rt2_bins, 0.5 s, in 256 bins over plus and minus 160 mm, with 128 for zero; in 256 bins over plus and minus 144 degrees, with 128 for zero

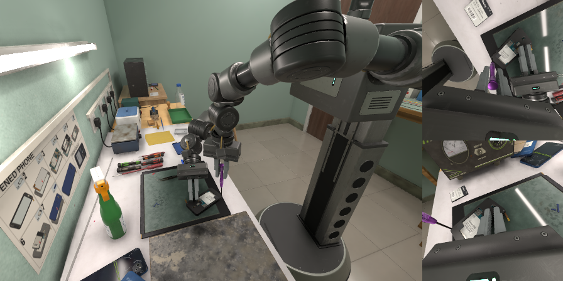R 618 155 29, 5 86 -51, 100 -5 0, 8. L 521 152 118, 0 0 -100, 88 -47 0, 16. Camera 636 651 521, -14 -87 -48, -99 16 0

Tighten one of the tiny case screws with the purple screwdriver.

0 128 128 128 128 128 128 234 128 126 128 128 128 71 254
